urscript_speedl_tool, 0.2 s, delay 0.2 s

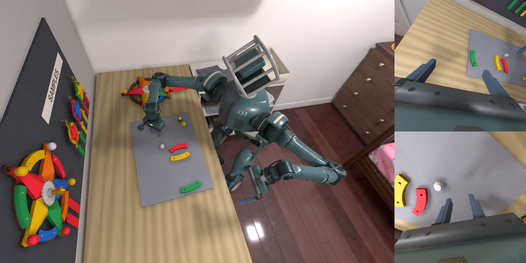R -187 998 714, 1 100 1, -88 0 47, 38. L 218 864 344, -76 64 -10, -24 -12 96, 110. Base. Camera 1077, 4 81 59, 100 -5 0

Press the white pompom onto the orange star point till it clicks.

speedl(in_tool([0.035, -0.059, 0.044, -0.01, 0.00, -0.05]), a=5) # right
rq_move(166) # right
speedl(in_tool([0.000, 0.000, 0.000, 0.00, 0.00, 0.00]), a=5) # left
rq_move(0) # left
set_base([0.000, 0.000, 0.00])
